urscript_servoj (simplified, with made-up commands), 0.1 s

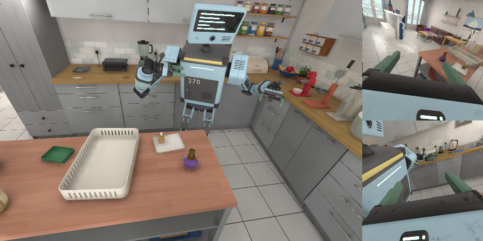R joints 63 32 -17 119 -52 77 -30, 338 -92 418, -33 94 -11, 94 33 -3, 110. L joints -32 21 73 139 112 -48 139, 266 474 288, 97 -23 -11, -23 -97 1, 110. Torso joints 480. Base. Camera 1314 148 744, -80 -19 -57, -26 96 6
right: servoj([1.0943, 0.5524, -0.2913, 2.0703, -0.9159, 1.3488, -0.5205])
right: rq_move(0)
left: servoj([-0.5575, 0.3688, 1.2780, 2.4280, 1.9522, -0.8376, 2.4273])
left: rq_move(0)
set_torso([0.480])
set_base([0.000, 0.000, 0.0000])

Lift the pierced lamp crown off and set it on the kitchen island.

right: servoj([1.0945, 0.5520, -0.2920, 2.0702, -0.9173, 1.3477, -0.5201])
left: servoj([-0.5573, 0.3706, 1.2767, 2.4267, 1.9510, -0.8368, 2.4280])
set_base([0.012, -0.030, 0.0800])
